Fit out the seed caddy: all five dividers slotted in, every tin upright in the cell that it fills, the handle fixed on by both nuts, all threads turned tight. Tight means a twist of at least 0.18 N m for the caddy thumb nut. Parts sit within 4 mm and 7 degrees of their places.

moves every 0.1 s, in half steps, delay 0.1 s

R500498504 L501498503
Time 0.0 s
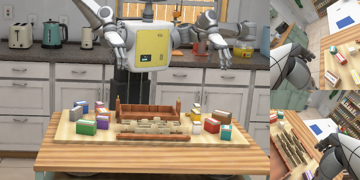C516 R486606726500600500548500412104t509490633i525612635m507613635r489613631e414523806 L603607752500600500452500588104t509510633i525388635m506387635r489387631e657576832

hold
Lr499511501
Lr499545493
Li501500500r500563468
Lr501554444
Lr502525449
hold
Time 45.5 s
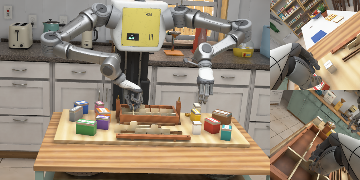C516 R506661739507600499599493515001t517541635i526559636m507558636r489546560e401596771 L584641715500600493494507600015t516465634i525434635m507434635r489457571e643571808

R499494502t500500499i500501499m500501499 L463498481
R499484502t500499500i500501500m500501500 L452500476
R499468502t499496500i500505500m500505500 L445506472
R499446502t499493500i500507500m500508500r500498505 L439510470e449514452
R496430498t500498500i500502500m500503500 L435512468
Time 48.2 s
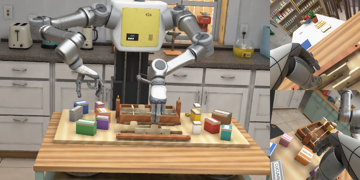C516 R455641716500600501594500534068t512509634i526593636m507593636r489543571e387577777 L529657686501600493494507600015t516465634i525434635m507434635r489457571e590587777

hold
hold
hold
L501500503
L502506501
L504514502
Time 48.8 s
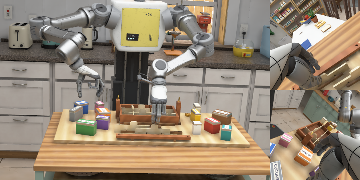C516 R455641716500600501594500534068t512509634i526593636m507593636r489543571e388577777 L530657686501600493494507600015t516465634i525434635m507434635r489457571e590588778

L503518503
L502520505
L500520504t500499500i500501500m500501500
L501514503t501496500i500505500m500504500
L501508503
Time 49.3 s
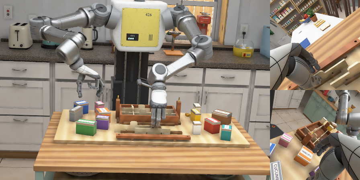C516 R455641716500600501594500534068t512509634i526593636m507593636r489543571e388577777 L530662686501600493494507600014t516465634i525435635m507434635r489457571e589591778

Lt501496500i500505500m500504500
L503500503t501496500i500505500m500504500
Li500505500m500504500
Lt501497500i500505500m500504500
Lt500501500i500500499m500504500
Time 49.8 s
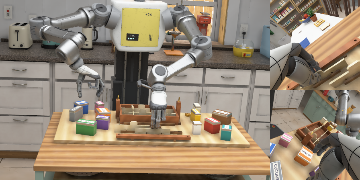C516 R455641716500600501594500534068t512509634i526593636m507593636r489543571e388577777 L530663686501600493494507600002t517460634i526441636m507440635r489457571e589592778

L501496503t500496499i499503499m500501500
L501488503t501488496i498506498m500503498r500500498
L501474503t502481493i498509497m500505496r500500497
L502450505500504500500t502481493i498509496m499507496r500500497
L501430512500508500500t502482493i498510496m499508496r500500497e519454491
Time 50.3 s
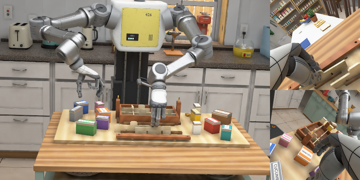C516 R455641716500600501594500534068t512509634i526593636m507593636r489543571e388577777 L530660686501600493494507600000t517458634i525443636m507442635r489457569e589591778

L503420523500516500500t502482493r500500497e534442494
L502422534500524500500t501483493r500500497
L500438542501532498500t501483494r500500497
L500458548503536499500t501483494r500499497
L501480551503540499500t501483494r500499497
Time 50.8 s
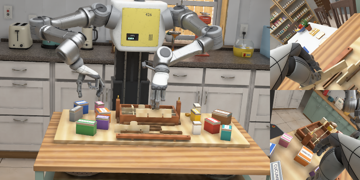C516 R455641716500600501594500534068t512509634i526593636m507593636r489543571e388577777 L530643691500600492511508599000t517458634i526443636m506443635r489457565e600578778

L500492553500540500500t501482493r500499497
L500500553500540500500t501482493r500499498
L501500551501540498500t501482493
L501500551501540498500t501482493r500498499e526472510
L500498553500540500500t501482493
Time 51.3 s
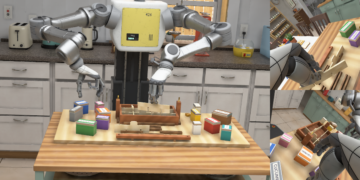C516 R455641716500600501594500534068t512509634i526593636m507593636r489543571e388577777 L530641705499600493548507588000t517458634i526443636m506443635r489455561e612574783

L500500553500540500500t501482494m500507497
L500500553501540498500t501482494
L501500551501540498500t501483493
L499498550500540500500t501483493m499508496
L498500552500540500500t501483493
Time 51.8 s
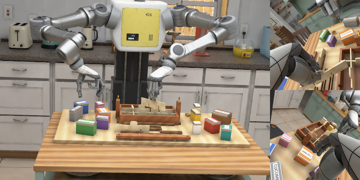C516 R455641716500600501594500534068t512509634i526593636m507593636r489543571e388577777 L529641718498600492575507565000t517458634i526443636m507442635r489453560e619566786

L500500553500540500500t501483494
L501504551500540500500t501483494
L500508553501540498500t501483493
L500514553501540498500t501483493
L501520551500540500500t501483493
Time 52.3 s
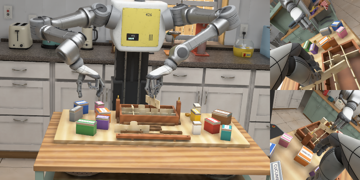C516 R455641716500600501594500534068t512509634i526593636m507593636r489543571e388577777 L529642729496600493592507538000t517458634i526443636m507442635r489453560e619554787

L500526548500538500500t501483493
L499526546501534498500t501483494
R504496502 L499518535500524500500t501483494
L500510524500514500500t501483494e503524499
L500504513500506500500t501483493
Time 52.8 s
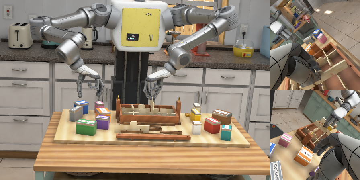C516 R455641716500600501594500534068t512509634i526593636m507593636r489543571e388577777 L529648740494600493600507507000t517458634i526443636m507442635r489453560e619554786

Lt501483493
Lt501483493
Lt501483494
Lt501483494
L501498503504498502500t501483494
L500500500507498503500t501483493
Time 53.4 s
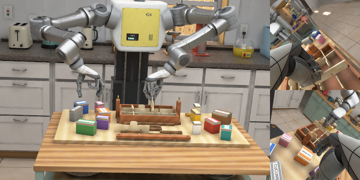C516 R455641716500600501594500534068t512509634i526593636m507593636r489543571e388577777 L528649741494600494600507505000t517458634i526443636m507443635r489453560e619554786

L500502500507498503500t501483493
L501506503t501483493
L504508506t501483494
L505510504t501483494
L500510504t501483494
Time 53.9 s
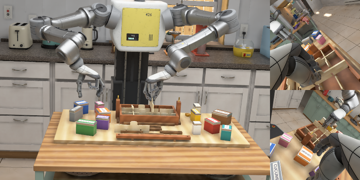C516 R455641716500600501594500534068t512509634i526593636m507593636r489543571e388577777 L528650741492600498599508507000t517458634i526443636m507443635r489453560e619558787

L495512502t501483493
L497510503t501483493
L503508503t501483493
L506504507t501483494
L504502506502498501500t501483494
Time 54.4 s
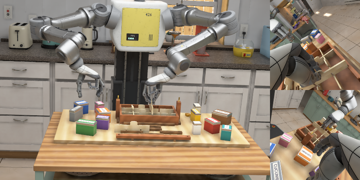C516 R455641716500600501594500534068t512509634i526593636m507593636r489543571e388577777 L528653741492600498599508507000t517458634i526443636m507443635r489453560e619560786

L503502503504498500500t501483494
L503504499506500501500t501483493
L501506498508500502500t501483493
L499504497508500502500t501483493
L498504499t500483494
